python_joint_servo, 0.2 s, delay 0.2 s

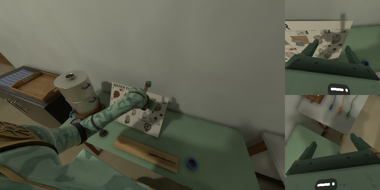R joints -22 39 23 129 49 -103 -97, 336 -512 248, 42 -43 -80, -71 -70 1, 110. L joints 24 26 -33 119 47 -101 -120, 494 155 266, 63 -14 -77, -23 -97 0, 87. Torso joints 411. Base. Head 26 45. Camera 116 35 730, 64 31 -71, 44 -90 0
right.servo_j([-0.378, 0.687, 0.399, 2.244, 0.852, -1.789, -1.686])
right.gripper.move(0.110)
left.servo_j([0.422, 0.454, -0.570, 2.083, 0.827, -1.757, -2.093])
left.gripper.move(0.087)
torso.move(0.411)
base.move(0.000, 0.000, 0.000)
head.move(0.452, 0.785)

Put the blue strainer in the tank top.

left.servo_j([0.466, 0.262, -0.781, 1.894, 0.657, -1.602, -2.188])
